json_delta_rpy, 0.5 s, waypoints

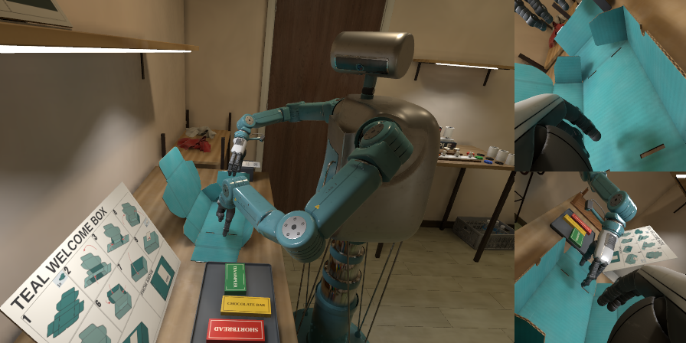R 462 -182 148, 10 18 -98, 13 97 19, 88, tips 15 -4 124, 21 96 125, 5 101 125. L 469 72 41, 15 5 -99, -36 93 -1, 48, tips 15 -3 124, 15 -88 123, 6 -44 74. Base. Camera 325 945 611, 4 -93 -38, -99 -7 7

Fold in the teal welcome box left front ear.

{"right": {"position": {"x": -9.4, "y": 78.7, "z": -43.0}, "rotation": {"roll": -9.8, "pitch": -5.5, "yaw": -9.2}, "grip": 0.87, "thumb": {"thumb_x": -0.2, "thumb_y": 1.1, "thumb_z": -0.2}, "index": {"index_x": 0.1, "index_y": -0.6, "index_z": -0.2}, "middle": {"middle_x": 0.0, "middle_y": -5.3, "middle_z": 0.0}}, "left": {"position": {"x": -29.1, "y": 76.6, "z": 0.0}, "rotation": {"roll": -2.1, "pitch": 5.3, "yaw": -3.5}, "grip": 0.31, "thumb": {"thumb_x": 0.2, "thumb_y": -13.8, "thumb_z": -14.8}, "index": {"index_x": 0.7, "index_y": 10.7, "index_z": -13.1}, "middle": {"middle_x": 0.1, "middle_y": -0.1, "middle_z": 0.1}}}
